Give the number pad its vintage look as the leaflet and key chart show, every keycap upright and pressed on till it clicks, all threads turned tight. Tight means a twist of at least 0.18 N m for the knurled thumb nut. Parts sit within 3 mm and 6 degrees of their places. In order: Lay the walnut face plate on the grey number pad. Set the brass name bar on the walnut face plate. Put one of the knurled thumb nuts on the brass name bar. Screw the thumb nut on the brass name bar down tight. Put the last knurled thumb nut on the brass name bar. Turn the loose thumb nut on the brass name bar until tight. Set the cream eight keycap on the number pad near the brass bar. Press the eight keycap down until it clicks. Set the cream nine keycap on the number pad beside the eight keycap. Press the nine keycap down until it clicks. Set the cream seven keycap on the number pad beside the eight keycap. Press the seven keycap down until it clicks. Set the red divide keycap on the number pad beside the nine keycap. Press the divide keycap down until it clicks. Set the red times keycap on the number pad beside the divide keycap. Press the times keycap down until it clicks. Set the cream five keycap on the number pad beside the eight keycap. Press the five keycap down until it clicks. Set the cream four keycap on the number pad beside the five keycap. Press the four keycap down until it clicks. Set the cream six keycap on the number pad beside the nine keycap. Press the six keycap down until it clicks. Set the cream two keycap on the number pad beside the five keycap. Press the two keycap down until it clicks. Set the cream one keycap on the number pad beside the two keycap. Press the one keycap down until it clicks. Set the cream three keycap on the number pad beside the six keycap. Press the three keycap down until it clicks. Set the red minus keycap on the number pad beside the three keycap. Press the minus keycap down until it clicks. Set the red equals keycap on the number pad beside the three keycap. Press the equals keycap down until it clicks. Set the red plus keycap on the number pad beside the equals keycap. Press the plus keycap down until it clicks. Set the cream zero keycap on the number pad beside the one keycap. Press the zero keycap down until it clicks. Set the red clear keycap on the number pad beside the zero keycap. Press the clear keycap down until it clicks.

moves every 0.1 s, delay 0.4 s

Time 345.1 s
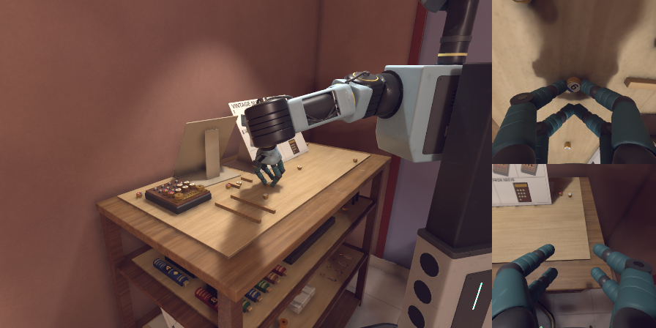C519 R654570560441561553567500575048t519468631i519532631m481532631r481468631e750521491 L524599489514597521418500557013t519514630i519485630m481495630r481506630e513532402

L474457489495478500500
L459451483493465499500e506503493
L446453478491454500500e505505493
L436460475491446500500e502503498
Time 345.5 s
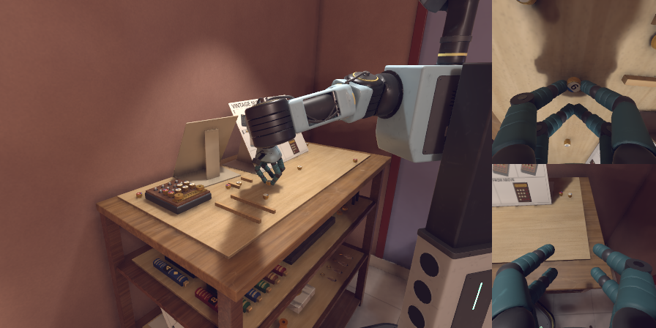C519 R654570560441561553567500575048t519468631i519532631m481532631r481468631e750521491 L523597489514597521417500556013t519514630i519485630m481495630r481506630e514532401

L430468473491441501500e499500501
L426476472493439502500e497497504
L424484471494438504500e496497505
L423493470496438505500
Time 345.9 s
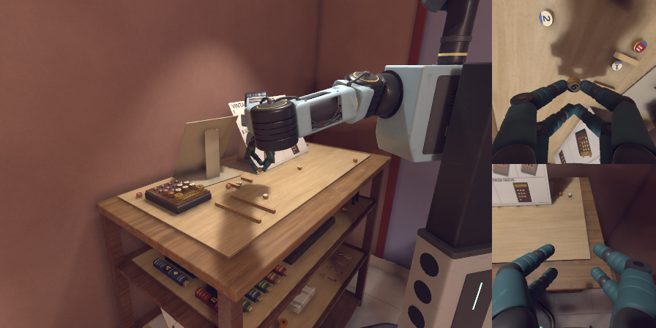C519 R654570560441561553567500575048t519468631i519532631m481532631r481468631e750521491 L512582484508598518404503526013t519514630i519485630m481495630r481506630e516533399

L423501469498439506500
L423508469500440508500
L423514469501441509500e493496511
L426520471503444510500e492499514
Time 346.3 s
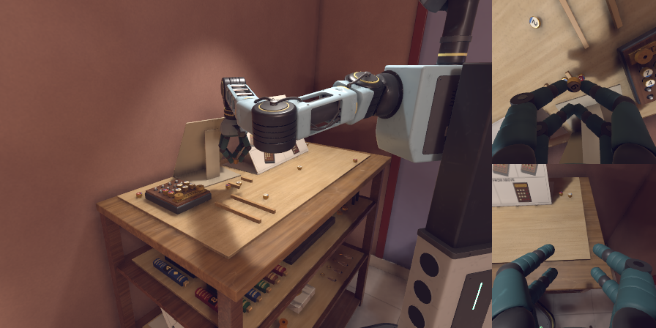C519 R653570560441561553567500575048t519468631i519532631m481532631r481468631e750521491 L488574476497599511408502461013t519514630i519485630m481495630r481506630e515533399

L432524473504449510500
L444526477504458509500
L460525483503470507500
L475519489502482505500
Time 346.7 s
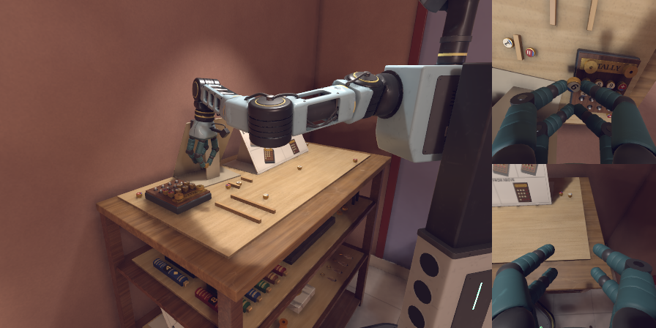C519 R653570560441561553567500575048t519468631i519532631m481532631r481468631e750521491 L463575466486599504453497412013t519514630i519485630m481495630r481506630e513531402

L488511494501491504500
hold
hold
hold
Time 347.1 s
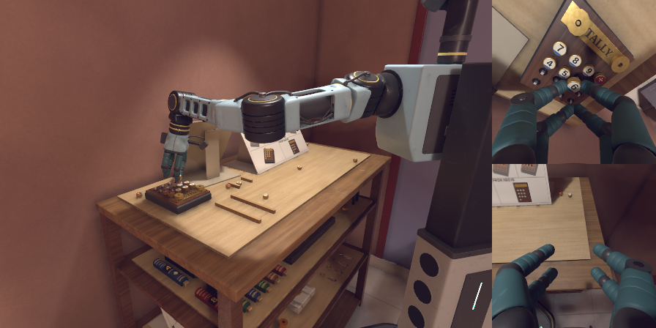C519 R653570560441561553567500575048t519468631i519532631m481532631r481468631e750521491 L443584459478597499501499400013t519514630i519485630m481495630r481506630e511530407

hold
hold
hold
hold
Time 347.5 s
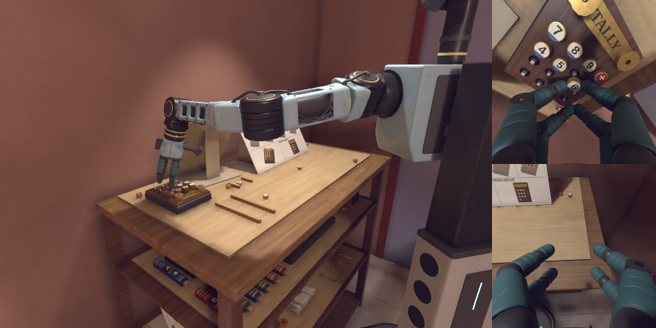C519 R653570560441561553567500575048t519468631i519532631m481532631r481468631e750521491 L439587458475597498509500400013t519514630i519485630m481495630r481506630e510529408

L502499500
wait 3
L501501498500498500500
L501503498500496500500
L501507498
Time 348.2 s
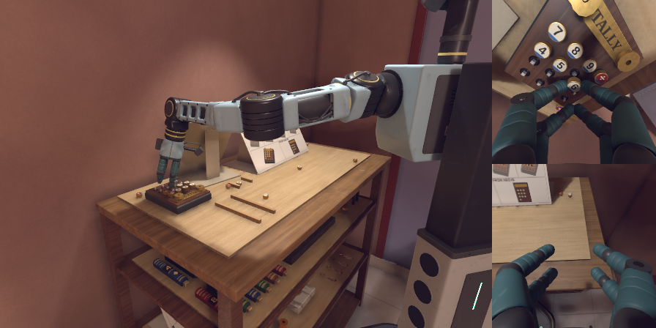C519 R653570560441561553567500575048t519468631i519532631m481532631r481468631e750521491 L440587458475597498509500400013t519514630i519485630m481495630r481506630e510529408

L501509499500497500500
L501509499
L501508499
L501505499
hold
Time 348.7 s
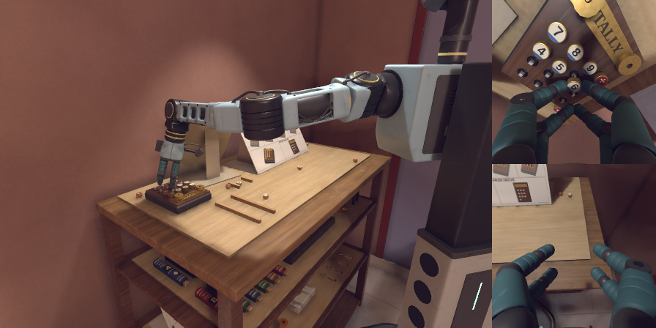C519 R653570560441561553567500575048t519468631i519532631m481532631r481468631e750521491 L440588458475597497513500401013t519514630i519485630m481495630r481506630e510529408

hold
hold
Lt500491497i500515494m500512494r500488494
L501498499t500497499i500505498m500504498r500496498
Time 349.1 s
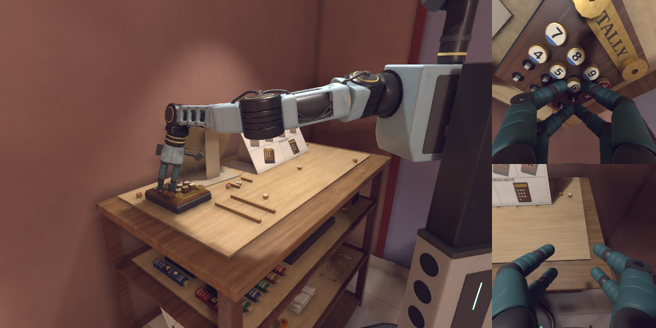C519 R653570560441561553567500575048t519468631i519532631m481532631r481468631e750521491 L440591458475597496514500401013t519514630i519485630m481495630r481506630e510529408

Lt500501500i500499500m500499500r500501500
L501497499t500503500i500497500m500497500r500503500
L501496499t500505500i500495500m500495500r500505500
L501493500t500509500i500492500m500486500r500513500
L501489501t500506501i500494501r500513501
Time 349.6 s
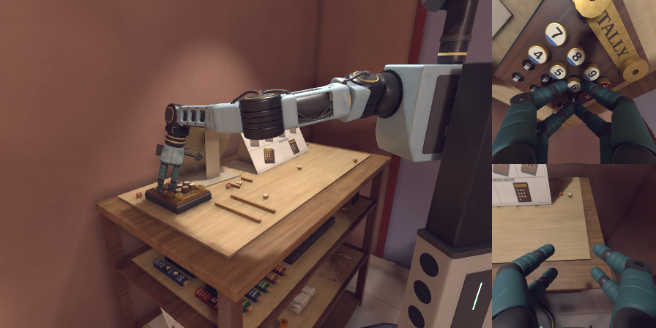C519 R653570560441561553567500575048t519468631i519532631m481532631r481468631e750521491 L440591458475597496514500401014t519515630i519484630m481494630r481506630e510529408

L501486503t500502501i500498501m500489501
L500488508i500501500
L498492514
L498496515i500501500
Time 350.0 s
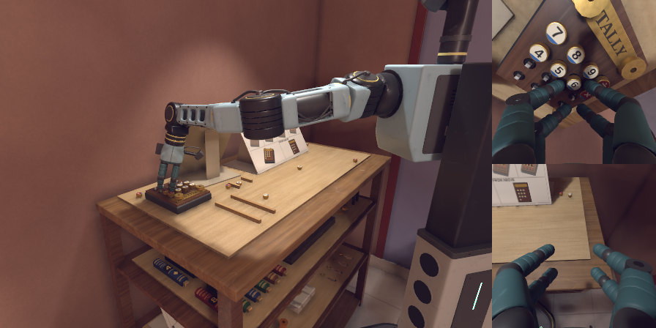C519 R653570560441561553567500575048t519468631i519532631m481532631r481468631e750521491 L440590458475597496514500401024t519520630i519480631m481489630r481511630e510529408

L498499513m500499500r500501500
L499501508
L500504503
L500513500e499502503
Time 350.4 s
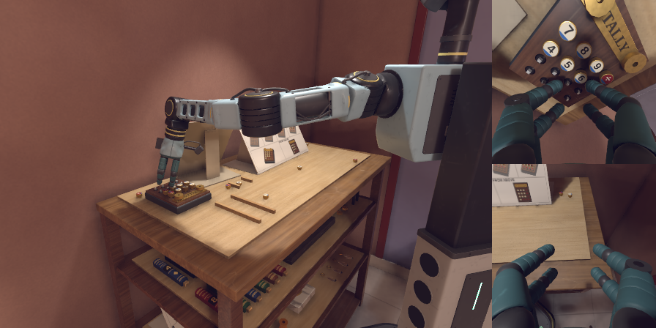C519 R653570560441561553567500575048t519468631i519532631m481532631r481468631e750521491 L439587460475597496514500401028t519522631i519478631m481479631r481521631e509528410

L499521498e498504505
L499520498
L498516499
L498500500t501504502
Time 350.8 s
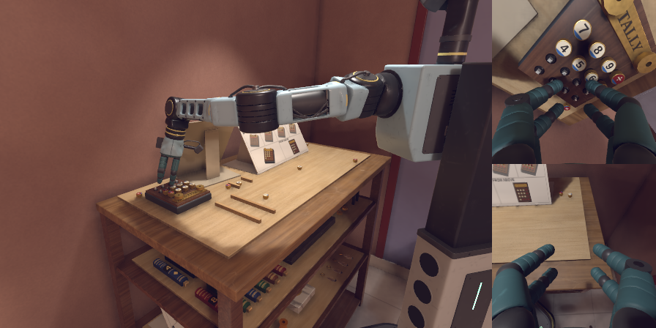C519 R653570560441561553567500575048t519468631i519532631m481532631r481468631e750521491 L438587464475597496514500401028t519522631i519478631m481478631r481522631e508527413

L499484500
L499480500t502505503
Lt501502501
Lt501500500
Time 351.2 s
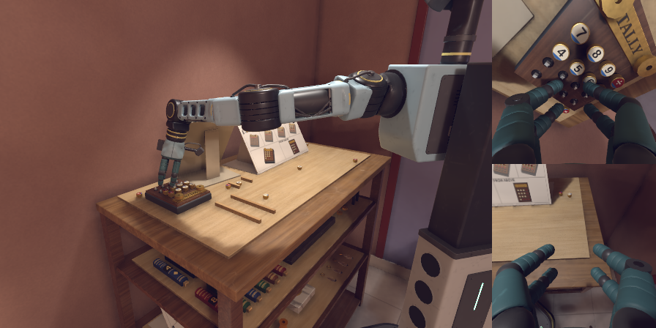C519 R655570560441560553567500575048t519468631i519532631m481532631r481468631e750521491 L439589463475597496513499401024t517519629i519478631m481478631r481522631e507527415

Lt500498499
L502498499500500500500
hold
hold
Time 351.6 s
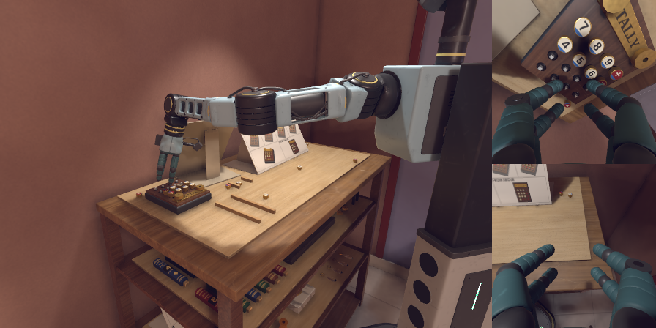C519 R653570560441561553567500575048t519468631i519532631m481532631r481468631e750521491 L438585464475597496513499401029t519524632i519478631m481478631r481522631e508528413

L505495496497509499500t500507500i500493500m500494500r500507500
L511491491494519497500
L518488486491533495500m500494500
L524489482488544494500t500502500e509507481
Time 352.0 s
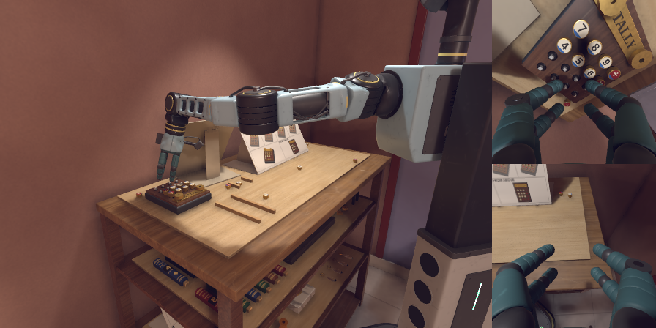C519 R653570560441561553567500575048t519468631i519532631m481532631r481468631e750521491 L439584464475597496514500401028t519522631i519478631m481478631r481522631e508528413

L528490480486553493500r500501500e511507478
L530491479486557492500e512505477
L532493479486559490500e512502478
L534494480486560490500e513501478
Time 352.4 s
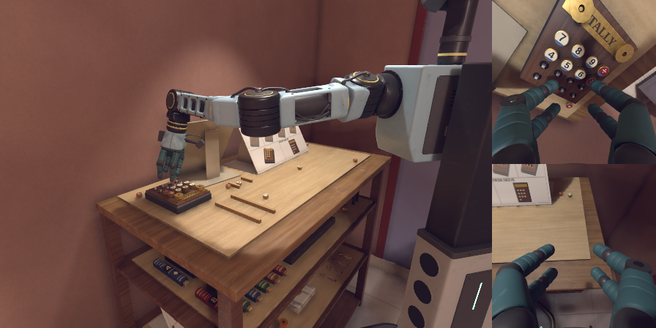C519 R653570560441561553567500575048t519468631i519532631m481532631r481468631e750521491 L442581461477597495490493401040t519529631i519472631m481472631r481528631e509528410

L535495482487561489500e513502480
L537496484488561489500e513501481
L539497487489561488500e512500483
L542498490490561488500e513497482
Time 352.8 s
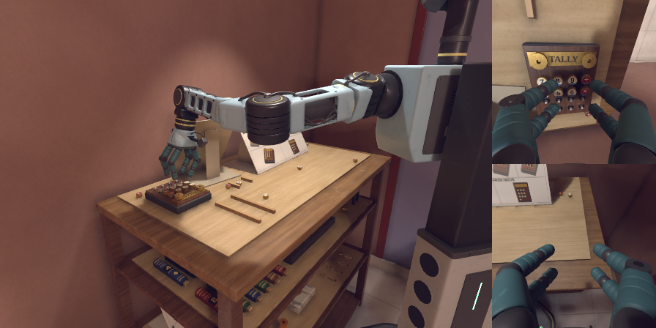C519 R653570560441561553567500575048t519468631i519532631m481532631r481468631e750521491 L452579454482598493432482429041t519529631i519471631m481471631r481529631e513530403

L545500496491561487500e511496485
L550502502491561487500e510497487
L556506512492561487500e505498494
L562509521493561486500e501498498
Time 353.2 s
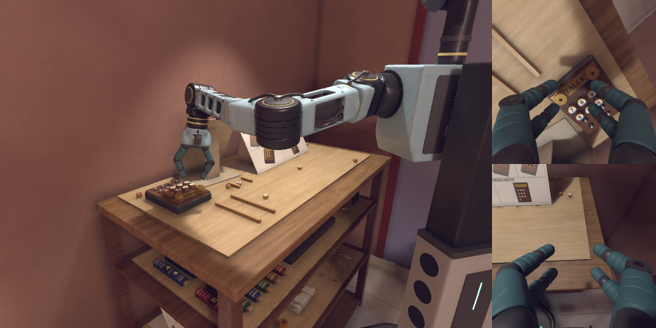C519 R653570560441561553567500575048t519468631i519532631m481532631r481468631e750521491 L464578449488599490401487491041t519529631i519471631m481471631r481529631e517530396

L565513529494561485500e494496506
L565516532495561484500e489495512
L559516528496560484500e488495513
L552515520497560483500e489496514
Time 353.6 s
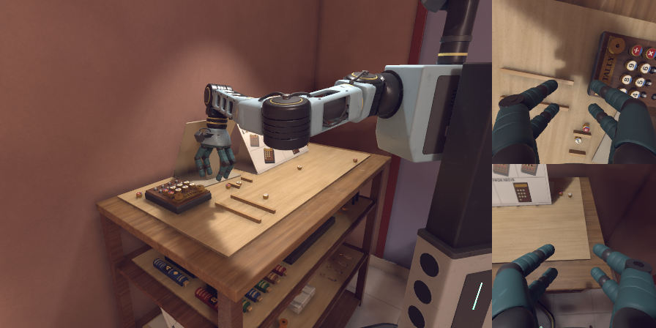C519 R653570560441561553567500575048t519468631i519532631m481532631r481468631e750521491 L480579451493599486418502556041t519529631i519471631m481471631r481529631e521529391

L543513511498560483500e493497508
L537511503499561482500e496498505
L531510496500560482500e500498499
L527509492501559482500e502498497
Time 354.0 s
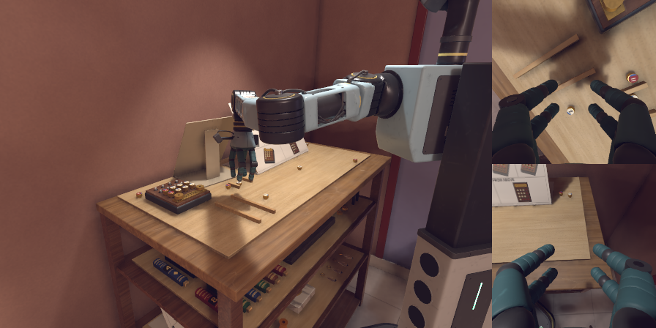C519 R653570560441561553567500575048t519468631i519532631m481532631r481468631e750521491 L500584460498599483473516595041t519529631i519471631m481471631r481529631e518528394

L523508490502557483500e504499494
L519508489502552484500e504499494
L515508490502542487500
L510508491502531490500
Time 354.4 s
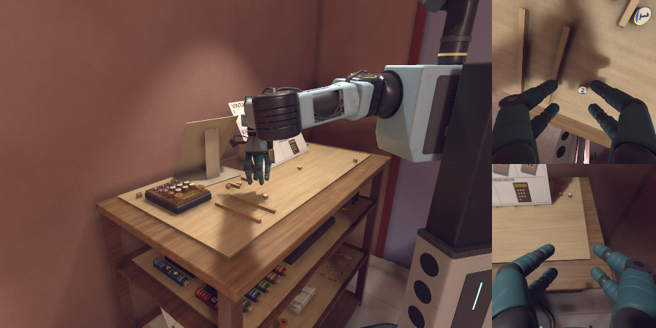C519 R653570560441561553567500575048t519468631i519532631m481532631r481468631e750521491 L512587461505598480542516589041t519529631i519471631m481471631r481529631e516527396

L506505494501518494500
L503503497501509497500
hold
hold
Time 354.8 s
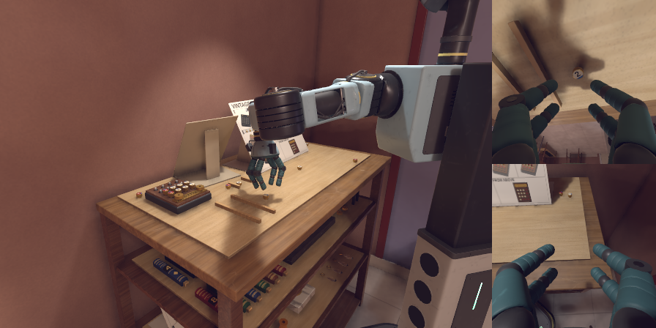C519 R654570560441561553567500575048t519468631i519532631m481532631r481468631e750521491 L518590458509597478585504553041t519529631i519471631m481471631r481529631e517526395

hold
L500509499500499500500t500495500i500505500m500505500r500495500
L499517499500498500500
L499522500t500495500i500506500m500506500r500495500
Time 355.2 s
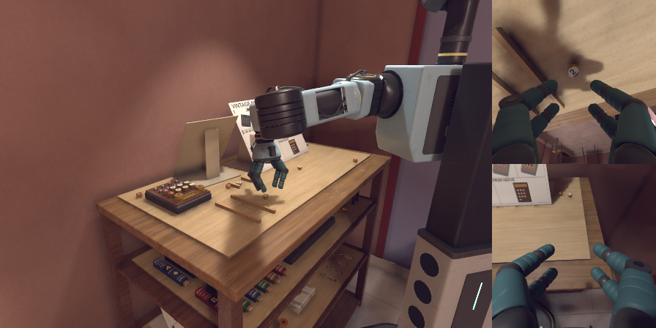C519 R654570560441561553567500575048t519468631i519532631m481532631r481468631e750521491 L519591457511597478591500542041t519529631i519471631m481471631r481529631e518526394

L499521500t500495500i500506500m500506500r500495500
L500515499t500495500i500506500m500506500r500495500
Lt500495500i500506500m500506500r500495500
Lt500495500i500506500m500506500r500495500
Lt500495500i500506500m500506500r500495500
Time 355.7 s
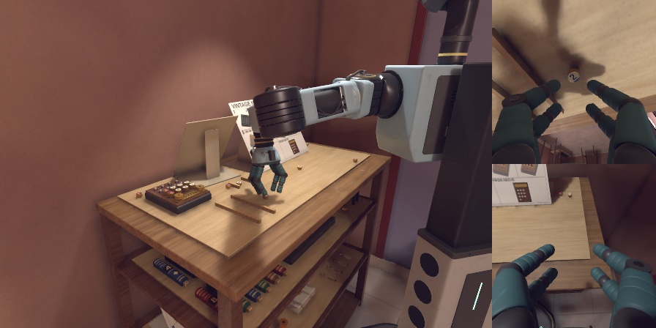C519 R654570560441561553567500575048t519468631i519532631m481532631r481468631e750521491 L519596457511597478590500543032t519524631i519475631m481476631r481524631e517526395

Lt500495500i500506500m500506500r500495500
Lt500499500i500501500m500506500r500495500
Lm500506500r500495500
Lm500506500r500495500
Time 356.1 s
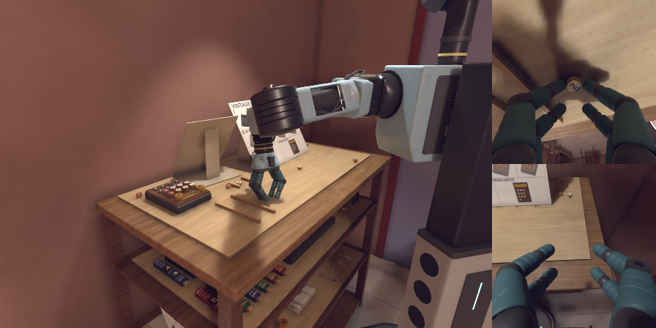C519 R653570560441561553567500575048t519468631i519532631m481532631r481468631e750521491 L519599457511597478590500544020t519518631i519482631m481482631r481519631e516525396

Lm500506500r500495500
Lm500506500r500495500
Lr500495500
Lr500495500
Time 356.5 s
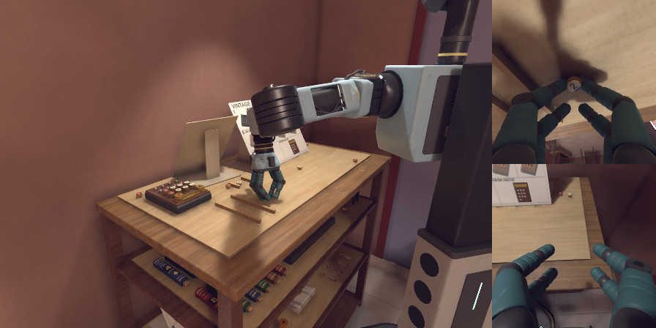C519 R654570560441561553567500575048t519468631i519532631m481532631r481468631e750521491 L519599457511597478590500544017t519517632i519483632m481489631r481514631e516525396

Lt500496499i500506498m500505498r500496498
Lt500492497i500513495m500512494r500489495
Lt500490496i500516494m500515492r500487493
hold
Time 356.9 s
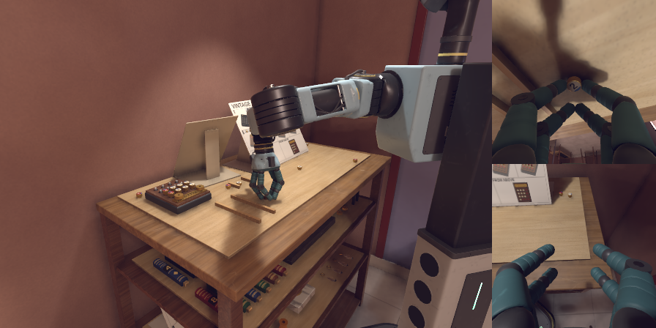C519 R654570560441561553567500575048t519468631i519532631m481532631r481468631e750521491 L519599457511597478590500544017t519517631i519483632m481494632r481509631e516525396

L500499499t500490496i500516493m500515492r500486493
L500496499
L495492500501495502500i500517493e503503497
L486486500502487505500e506505494
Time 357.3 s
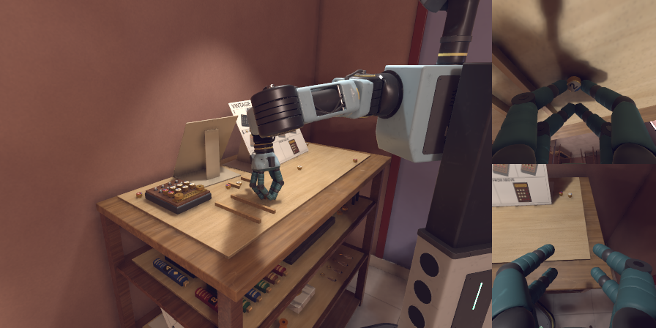C519 R653570560441561553567500575048t519468631i519532631m481532631r481468631e750521491 L519599457511597478590500544014t519515631i519485631m481496631r481507631e516525396

L472482501504474508500e509506490
L456478501506460512500e511506487
L442476502508449514500t500489496i500518492m500517491r500484492e511509487
L434477502510442515500t500488495i500520491m500519489r500482490e508509492
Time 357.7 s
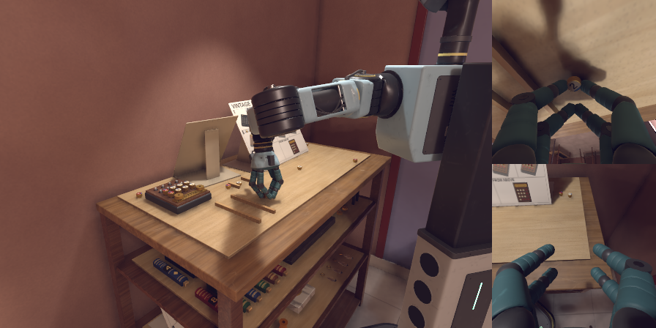C519 R654570560441561553567500575048t519468631i519532631m481532631r481468631e750521491 L518598457511597478589500546013t519515630i519485631m481496631r481507631e517525396

L429479501512438513500i500521491e505509496
L425481501513437511500e501508500
L421482500515436508500e496507506
L418484499516436505500e491506512
